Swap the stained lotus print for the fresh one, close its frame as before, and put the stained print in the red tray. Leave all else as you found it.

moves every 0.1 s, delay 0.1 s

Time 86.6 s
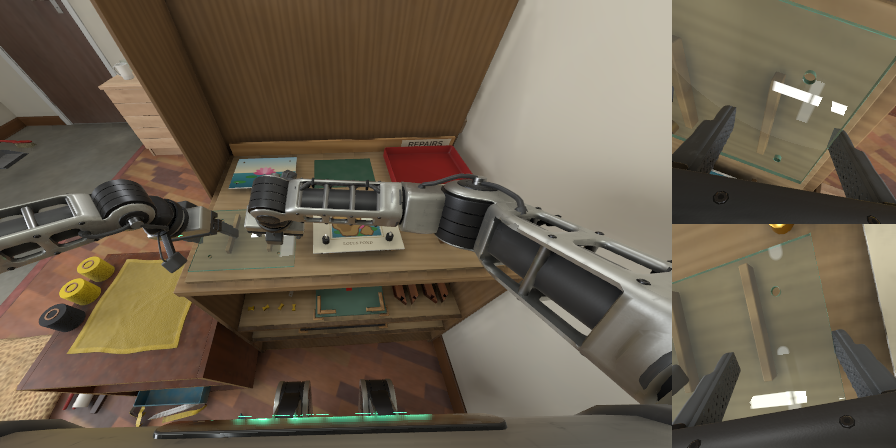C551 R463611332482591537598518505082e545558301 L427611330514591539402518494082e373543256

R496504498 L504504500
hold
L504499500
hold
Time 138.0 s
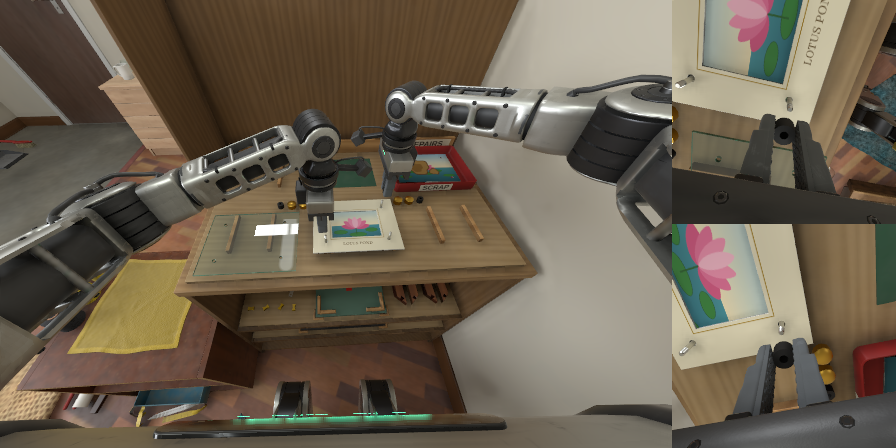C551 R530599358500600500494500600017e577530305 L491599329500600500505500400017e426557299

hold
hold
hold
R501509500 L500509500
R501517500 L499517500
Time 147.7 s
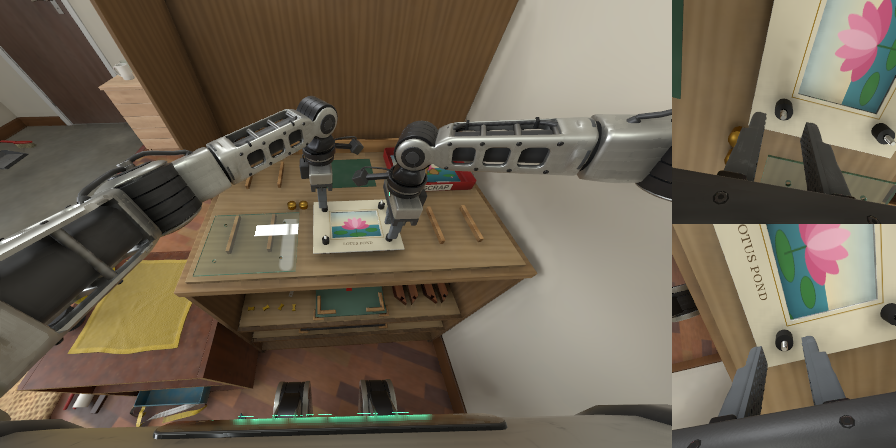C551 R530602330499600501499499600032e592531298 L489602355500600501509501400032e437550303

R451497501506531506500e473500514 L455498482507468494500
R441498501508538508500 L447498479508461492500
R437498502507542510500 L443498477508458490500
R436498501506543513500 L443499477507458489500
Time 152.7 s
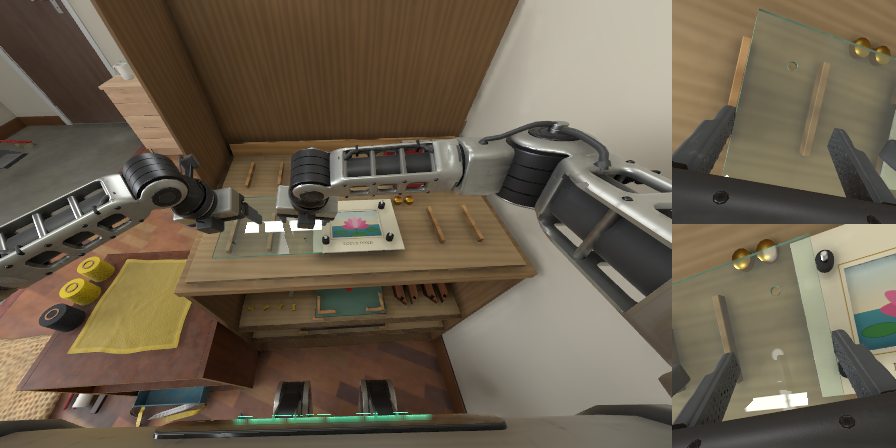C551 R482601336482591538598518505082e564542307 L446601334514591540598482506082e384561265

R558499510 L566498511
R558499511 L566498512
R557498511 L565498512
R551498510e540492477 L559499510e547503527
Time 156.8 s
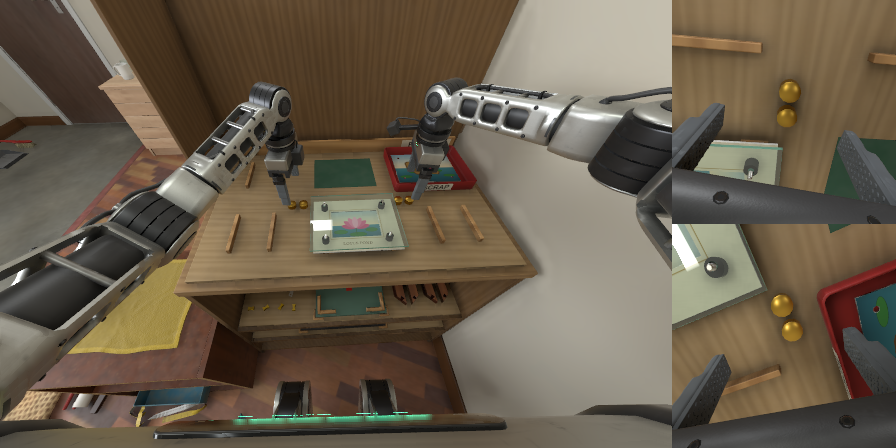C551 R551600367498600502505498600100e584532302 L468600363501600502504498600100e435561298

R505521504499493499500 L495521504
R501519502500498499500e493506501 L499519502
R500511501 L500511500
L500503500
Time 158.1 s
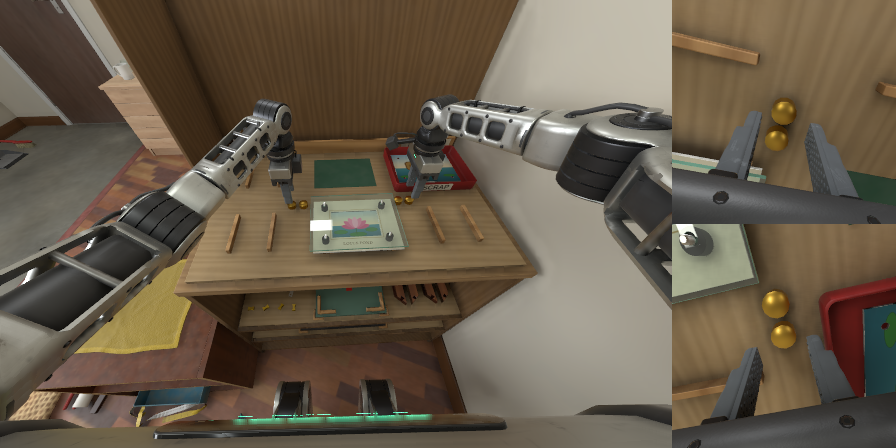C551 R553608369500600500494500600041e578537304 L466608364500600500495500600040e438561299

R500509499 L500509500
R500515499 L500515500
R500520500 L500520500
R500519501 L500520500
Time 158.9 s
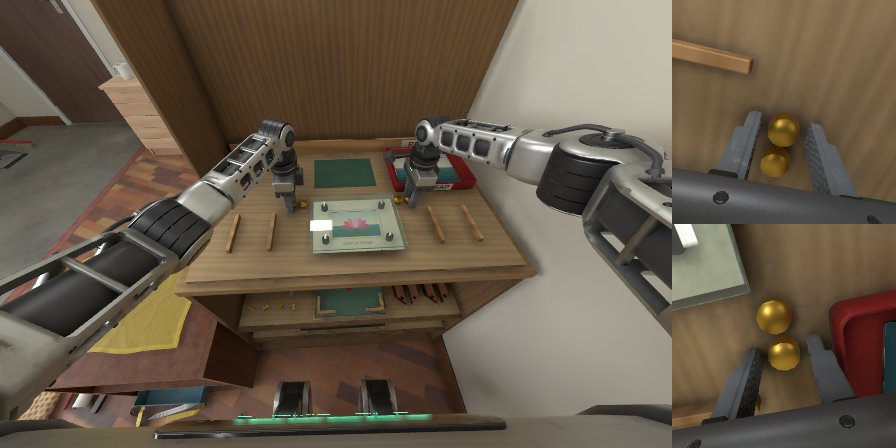C551 R553619369500600499494501600041e575543304 L466619364500600500495500600040e439564297

R500500500
hold
R500500500500500500478 L500500500500500500478
hold
hold
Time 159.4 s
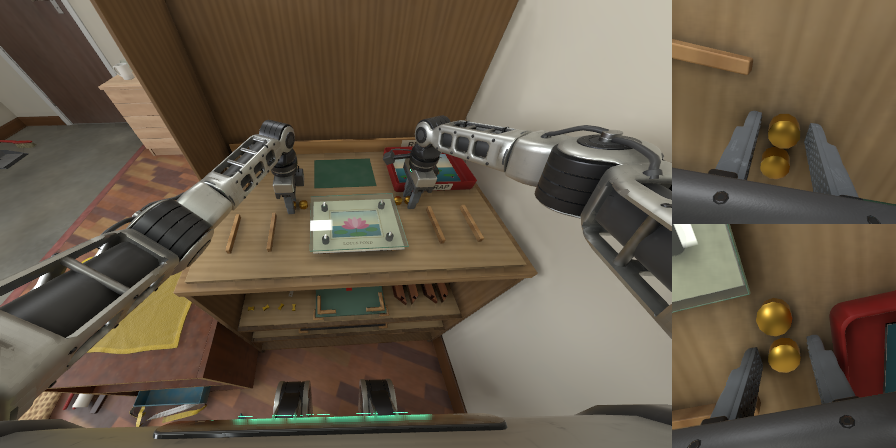C551 R553619369500600500494500600033e575543304 L466619364500600500495500600035e439564297

hold
R500496500 L500495500
R500485500 L500485500
R500472500 L501472500500500499504e492492504
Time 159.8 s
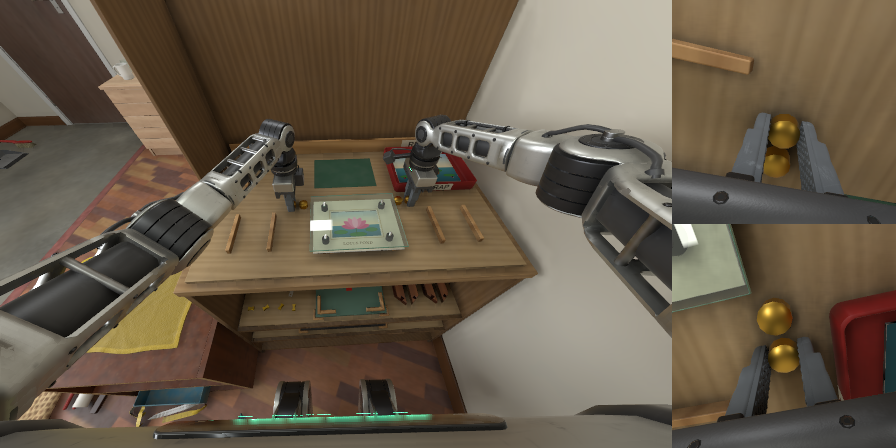C551 R553618369500600499494501600025e575542304 L466618364500600500495500600025e439564297

R499460500500498500500 L501460498
R497458499500493500500e509476500 L503458495500500500500
R494467496500484500500 L508468490
R489480494500473500500 L512480483500502501500
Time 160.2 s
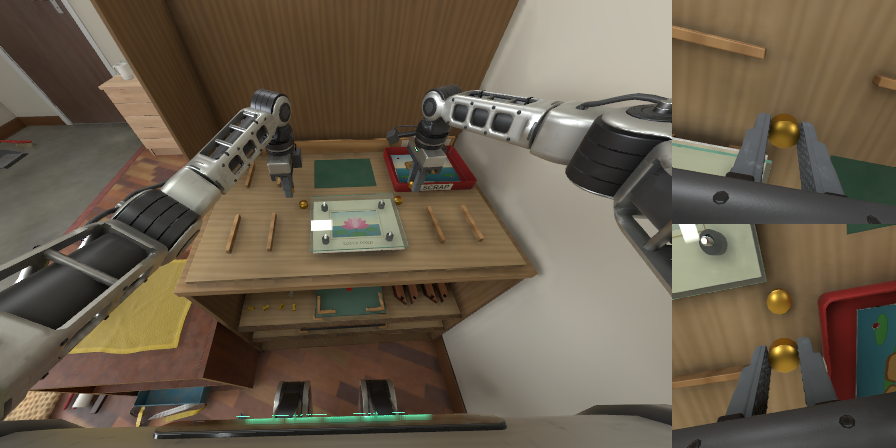C551 R552602369500600500487500599025e580535304 L467602363500600500495500600025e436561299

R483491492499460500500 L518491474500503500500
R479496490499450500500 L523496468499503500500e497515491
R477499488500446501500e499497501 L526499466499503500500e494509494
R477500488500444501500e498497501 L527500465500503500500e490502497
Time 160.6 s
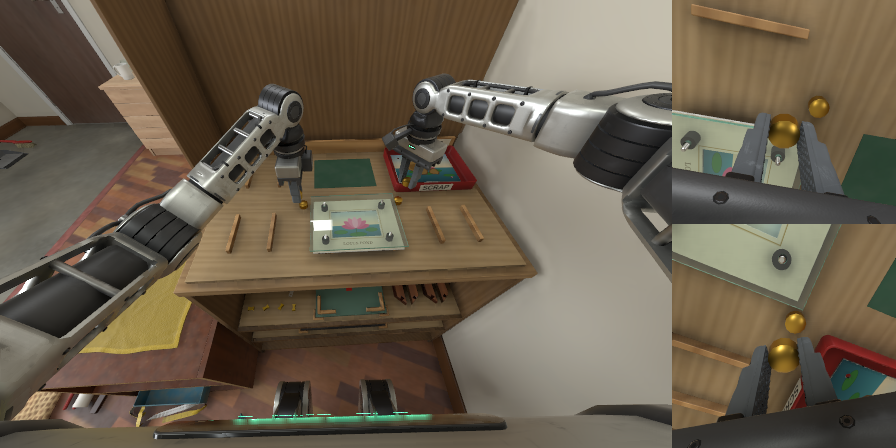C551 R544598365500600499431501573025e580532304 L476598351500600500499500600025e435565296

R477500488500443500500e496499501 L527501464500504500500e489498499
R477500489500445500500e495500502 L526500464499504499500e491495502
R479500490500448501500e495500502 L524500467499503499500e494493504
R482500491500455501500 L521500472499503500500e497491504
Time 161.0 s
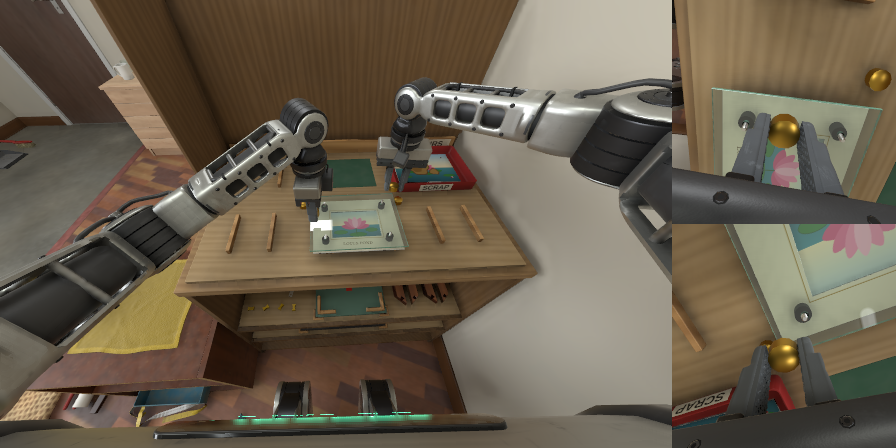C551 R535598360500600500400500500025e579531304 L487598336500600500504500600025e431565296

R487500493500468500500 L515500480e499492504
R492500496500480500500 L509499488
R496500498500491500500 L504500495
hold
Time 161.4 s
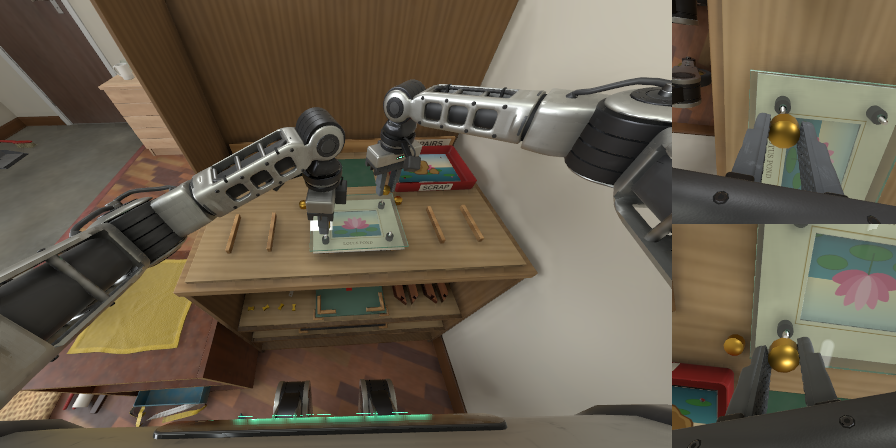C551 R530598357500600500409500458025e577531305 L492598328500600500507500600025e430562297

R500500500500500500500
L500500500
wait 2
R500508500 L500509500
R500517500 L500517500
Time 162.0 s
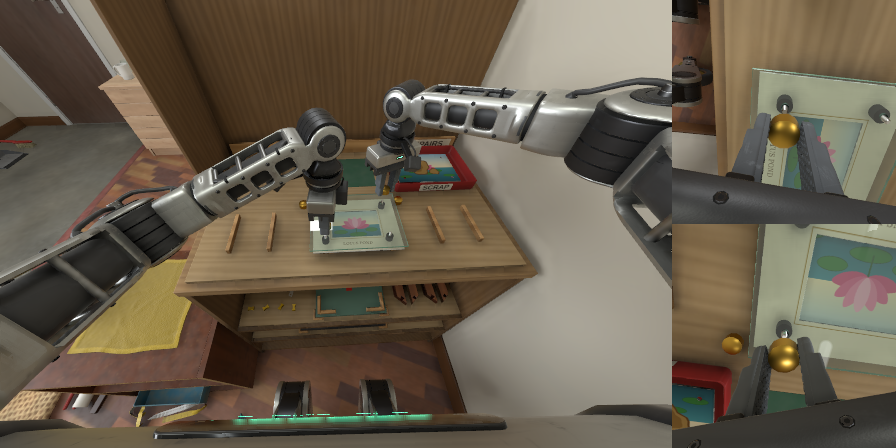C551 R530598357500600500409500458025e577531305 L492598328500600500507500600025e430562297

R500518501 L500518500
R500514501 L500513501
R500510500 L500511500
R500509500 L500509500
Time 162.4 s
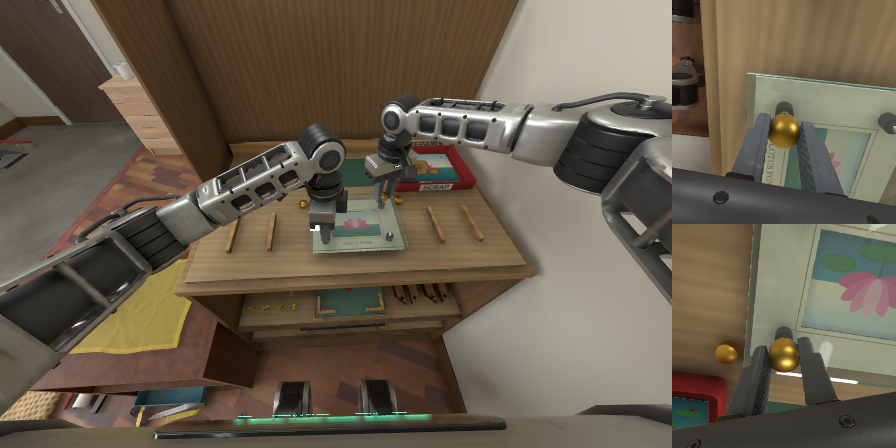C551 R530605358500600500409500458025e576535305 L492605328500600500507500600025e430565296

R500505500 L500505500
hold
L501500500500501499500
hold
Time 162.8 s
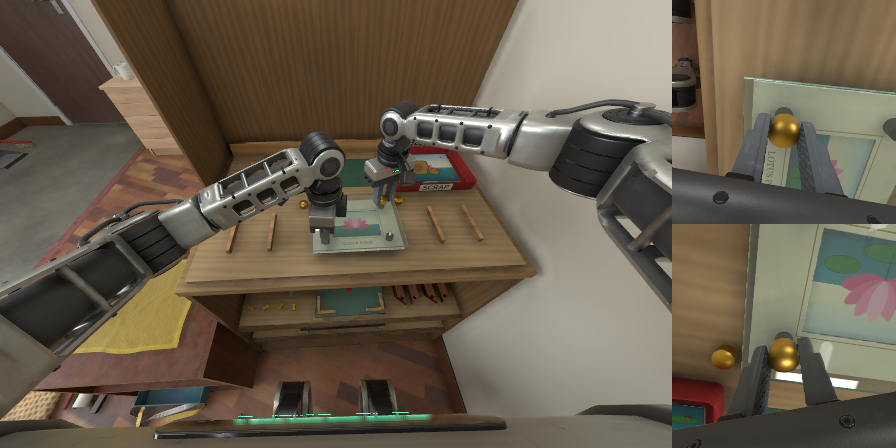C551 R530607358500600500409500458025e576536305 L492607328499600500506500600025e430566295

hold
R500501500500509500500 L501500500500509500500
R500501500500521500500 L501500500500521500500
R500501500500538500500e500499500 L501500500500538500500
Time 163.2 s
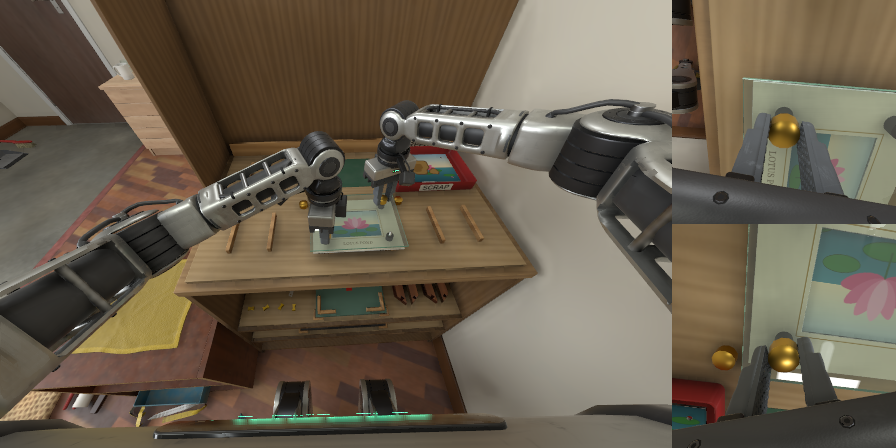C551 R530607358500600500407500462025e576536305 L492607328500600500512500599025e430566295

R500501500500552500500 L501500500500553500500e494486506
R500501500500559500500 L501500500500560499500
R500501500500561500500 L501500500500561499500
R500501500500561500500e500500500 L501500500500561500500
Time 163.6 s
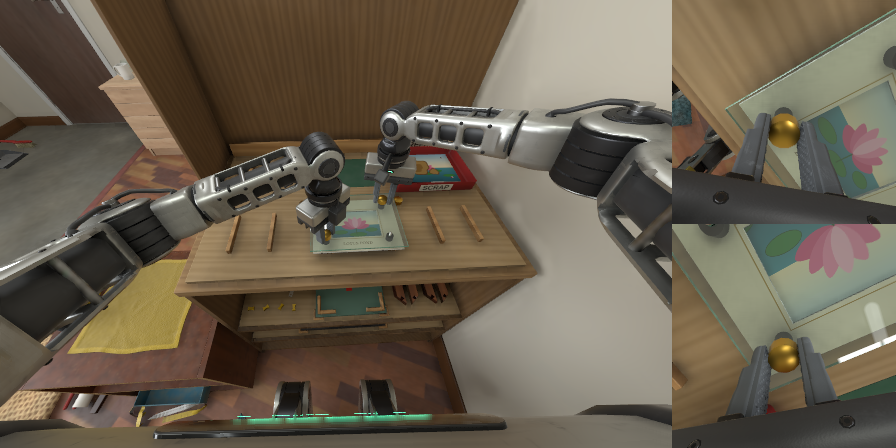C551 R530607358500600500404500530025e576536305 L492607328500600500573500569025e428561297

R500501500500561500500 L501500500500561500500
R500501500500561500500 L501500500500561500500
R500501500500561500500e499499500 L501500500500561500500e499487506
R500501500500561500500 L501500500500561500500
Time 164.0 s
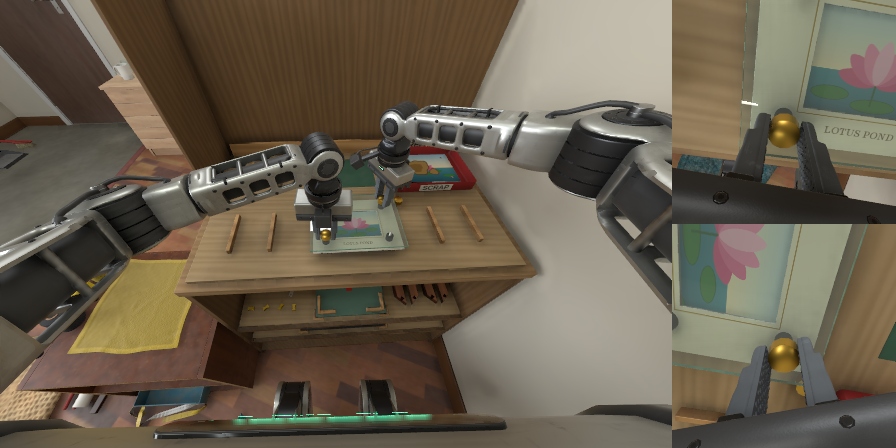C551 R530607358500600500464500593025e576536305 L492607328500600500599500486025e427557299

R500501500500561500500 L501500500500561500500
R500501500500561500500e500501500 L501500500500561500500
R500501500500561500500 L502500500500561500500
R500501500500561500500e500499500 L502500500500561500500
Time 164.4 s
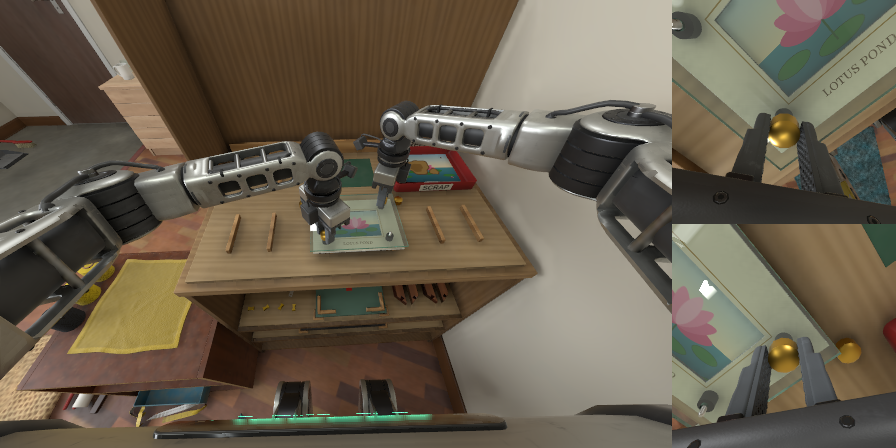C551 R530607358500600500550500587025e576536305 L492607328500600500551500414025e425552301

R500501500500561500500 L502500500500561500500
R500501500500561500500 L502500500500561500500
R500501500500561500500e499499500 L502500500500561500500e500490503
R500501500500561500500 L502500500500561500500
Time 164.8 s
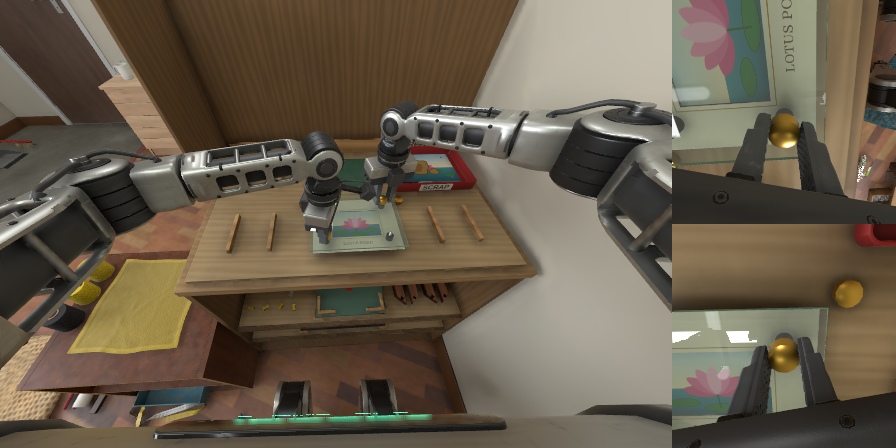C551 R530607358500600500599500515025e576536305 L492607328500600500465500406025e425549302

R500501500500561500500 L502500500499561500500
R500501500500561500500e500501500 L502500500499562500500
R500501500500561500500 L501500500500562500500
R500501500500561500500e500499500 L501500500500561499500
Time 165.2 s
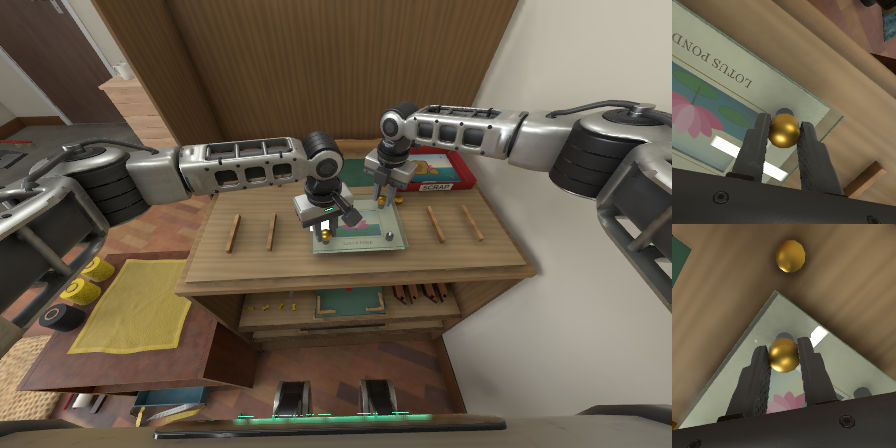C551 R530607358500600500573500432025e576536305 L492607328500600500405500469025e425545303

R500501500500561500500 L501500499500561500500e501492502
R500501500500561500500 L501500500500561500500
R500501500500557500500 L501500500500557500500
R500501500500536500500 L501500500500536500500
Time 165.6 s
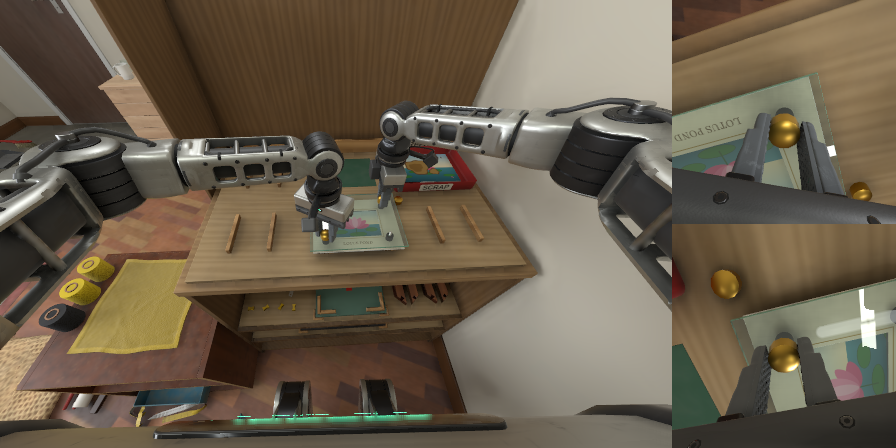C551 R530607358500600500493500400025e576536305 L492607328500600500417500555025e425542303

R500500500500514500500
L501500500500502500500
hold
R500501500500498500511 L501500500500498500511
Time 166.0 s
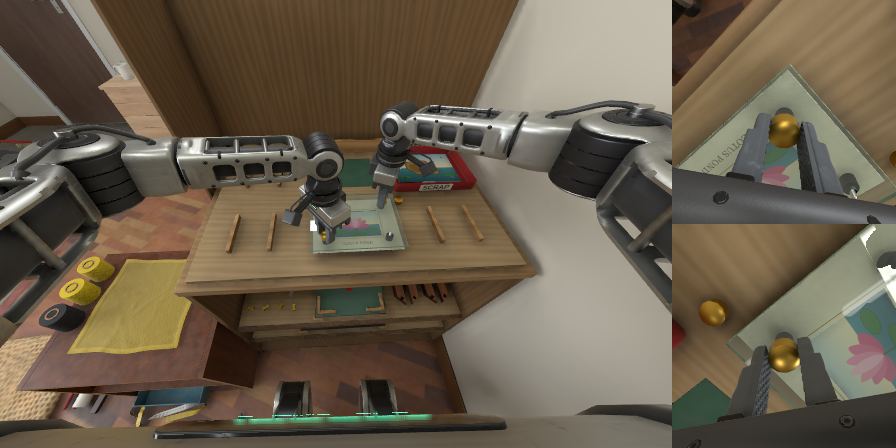C551 R530607358500600500461500408025e576536305 L492607328500600500438500579025e425542304

R500501500500490500500 L501500500500490500500
R500500500500479500500e499497501 L500500500500479500500
R500499500500462500500 L499500500500462500500e498501499
R500499500500448500500 L499500500500448500500
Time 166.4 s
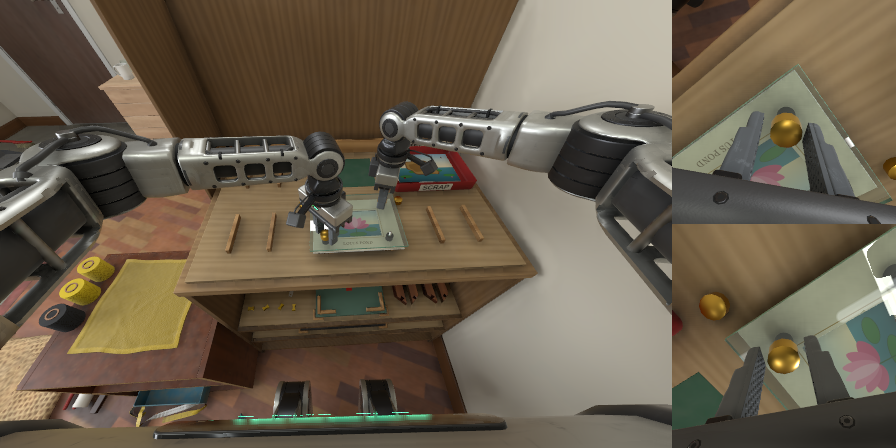C551 R529607357500600500476500403036e576536305 L493607328500600500427500569036e426542303

R500500500500441500500 L500501500500441500500
R501501500499439500500 L500501500500439500500
R500500500500439500500e499499500 L500500500500439500500e499505499
R500500500500439500500 L500500500500439500500
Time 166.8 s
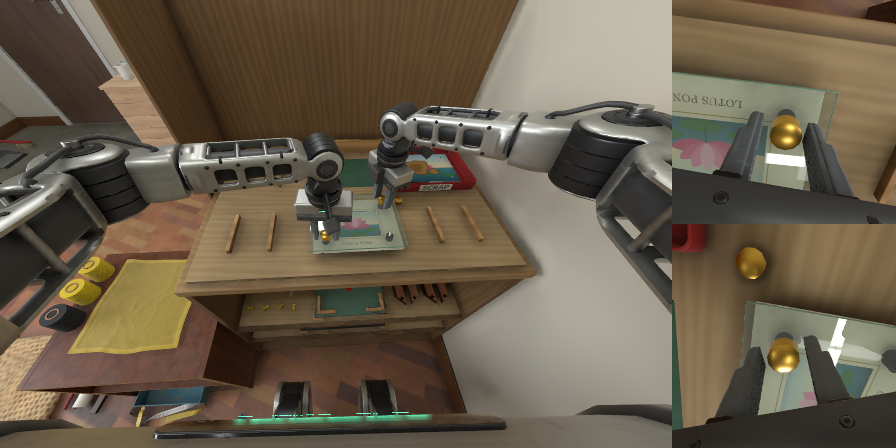C551 R530607357500600500554500416036e576536305 L492608328500600500400500494036e425545303

R500500500500439500500 L500500500500439500500
R500500500500439500500e499499501 L500500500500439500500
R500500500500439500500 L500500500500439500500
R500500501500439500500 L500500500499439500500
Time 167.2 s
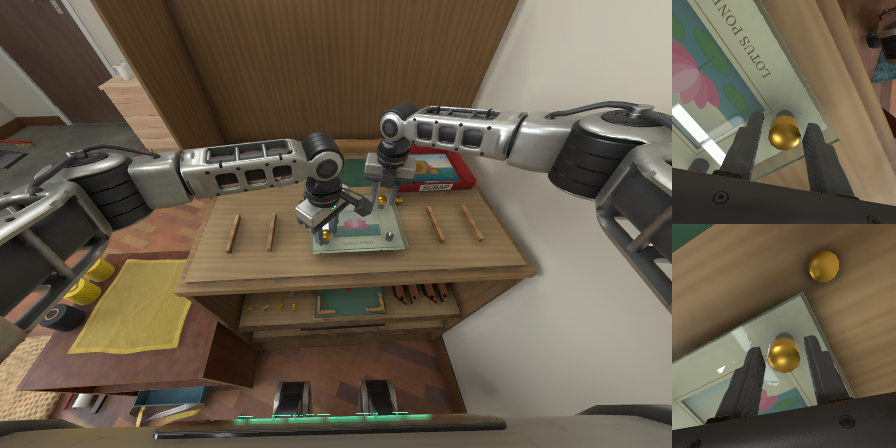C551 R529608357500600500600500490036e576536305 L492607328500600500443500418036e425548302

R500500500499440500500 L500500500500439500500e502506499
R500500500500440500500e499498501 L500500500500439500500
R500500500500439500500 L500500500500440500500
R500500500500439500500 L500500500500440500500
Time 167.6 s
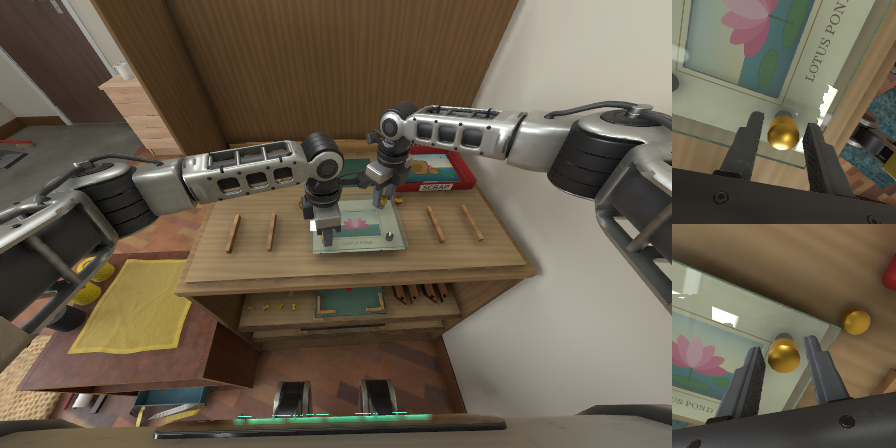C551 R529607357500600500570500571036e576536305 L492607328500600500528500404036e425551301

R500500500500439500500 L500501500500439500500
R500500500500439500500e500498500 L500500500500439500500
R500500500500439500500 L500500500499439500500
R500500500500439500500 L500500500500439500500e502508497
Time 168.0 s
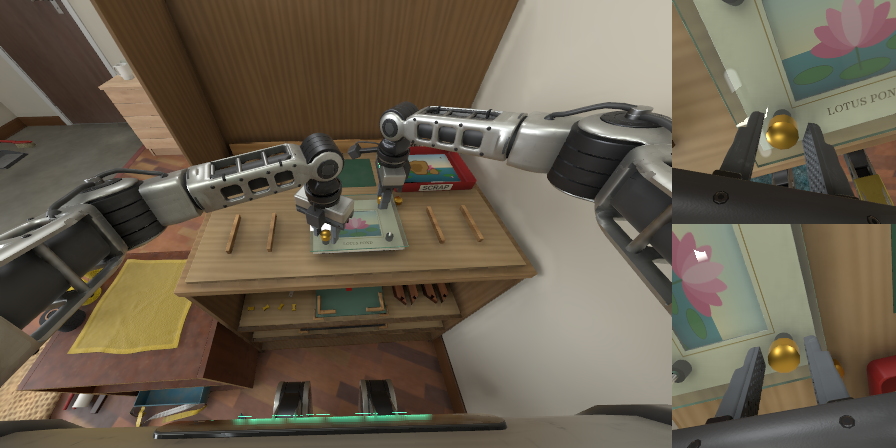C551 R529608357500600500488500599036e576536305 L492608328500600500592500462036e426556300

R500500500500439500500 L500500500500439500500
R500500500500439500500e500499500 L500500500500439500500
R500500500500439500500 L500500500500439500500
R500500500500439500500 L500500500500440500500
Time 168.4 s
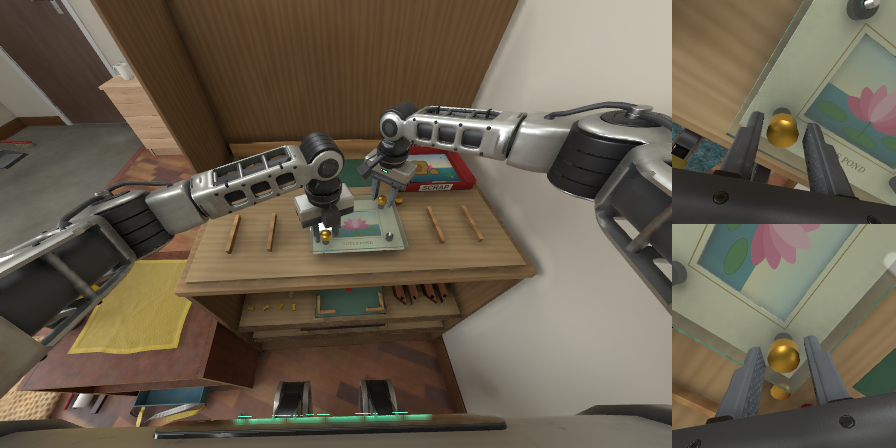C551 R529608357500600500415500553036e576536305 L492608328500600500587500549036e427560298

R501500500500439500500e500499500 L500500500500440500500e504511495
R501500500500443500500 L500500500500443500500
R500500500500464500500 L500500500500464500500
L500501499500486500500
